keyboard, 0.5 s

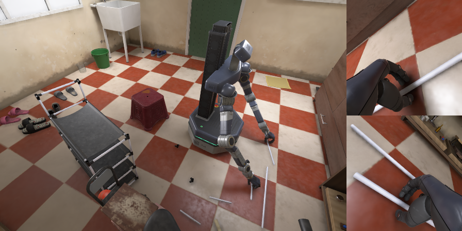R 673 1376 676, 2 100 -1, 93 -3 -38, 28, tips 15 25 124, 24 68 125, 7 68 125, -10 40 64, -21 39 59. L 994 1376 1134, 3 100 0, -99 3 16, 29, tips 15 -25 124, 24 -69 126, 7 -68 125, -10 -40 64, -21 -39 59. Base. Camera 1392, 1 67 74, 100 -1 0

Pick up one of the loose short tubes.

R> a1 r23 x1 L> a1 r24 s1 z2 index 0 -1 0 middle 0 -2 0 ring 0 0 1
